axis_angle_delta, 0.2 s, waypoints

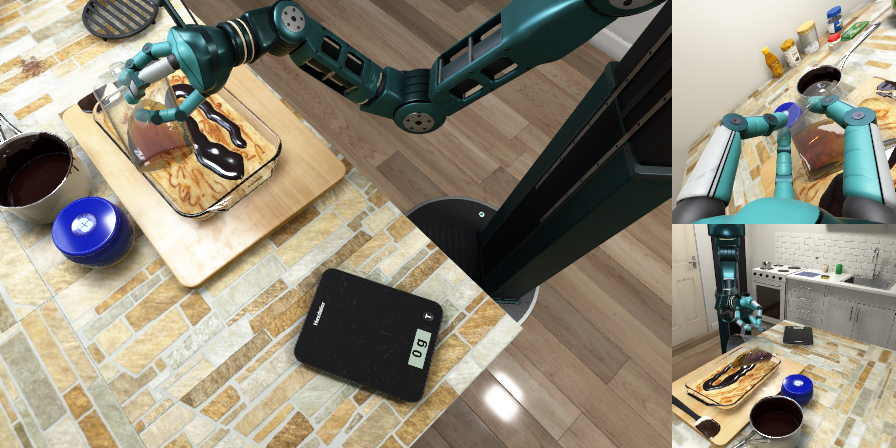R 703 101 260, 87 39 -31, -3 -59 -81, 28, tips 0 -4 146, 34 19 153, -20 12 154. Camera 380 499 751, 4 -41 -91, -100 -7 -1

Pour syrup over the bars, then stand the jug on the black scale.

position: 0.0 1.3 0.2; rotation: 1.00 0.07 0.00 0.5; gripper: 1.3; thumb: 0.0 1.7 -1.2; index: -0.8 -0.4 -0.2; middle: 1.5 -0.9 -0.7
